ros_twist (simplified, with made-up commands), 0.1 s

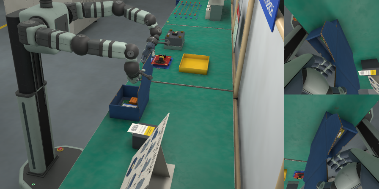R 593 -101 267, 26 96 -12, -55 4 -83, 40, tips 13 13 104, 17 65 105, 3 65 105, -10 66 103. L 593 104 264, 27 -95 -15, 55 3 84, 39, tips 13 -13 105, 18 -66 105, 4 -65 105, -10 -66 102. Base. Camera 935 -1534 940, -20 86 -47, 97 24 2

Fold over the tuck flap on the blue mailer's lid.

right_twist: {linear: {x: -0.016, y: 0.013, z: -0.004}, angular: {x: -0.18, y: -0.57, z: 0.03}}
right_gripper: {position: 0.040}
right_thumb: {thumb_x: 0.000, thumb_y: 0.000, thumb_z: 0.000}
right_index: {index_x: 0.000, index_y: 0.000, index_z: 0.000}
right_middle: {middle_x: 0.000, middle_y: 0.000, middle_z: 0.000}
right_ring: {ring_x: 0.000, ring_y: 0.000, ring_z: 0.000}
left_twist: {linear: {x: -0.010, y: -0.008, z: 0.000}, angular: {x: 0.20, y: -0.55, z: -0.03}}
left_gripper: {position: 0.040}
left_thumb: {thumb_x: 0.000, thumb_y: 0.000, thumb_z: 0.000}
left_index: {index_x: 0.000, index_y: 0.000, index_z: 0.000}
left_middle: {middle_x: 0.000, middle_y: 0.000, middle_z: 0.000}
left_ring: {ring_x: 0.000, ring_y: 0.000, ring_z: 0.000}
cmd_vel: {linear: {x: 0.000, y: 0.000}, angular: {z: 0.00}}
